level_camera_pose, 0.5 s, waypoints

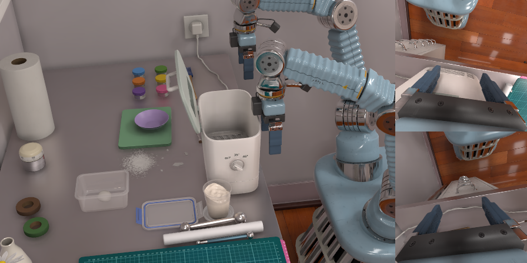R 98 872 1650, 0 100 0, 9 0 -100, 94. L 133 859 1246, 0 100 0, 9 0 -100, 94. Camera 1719, -3 55 83, 100 6 0
R524718662500600500509500400094 L533715561500600500509500400094

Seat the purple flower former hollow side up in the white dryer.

R525706662500600500509500400094 L533703562500600500509500400094
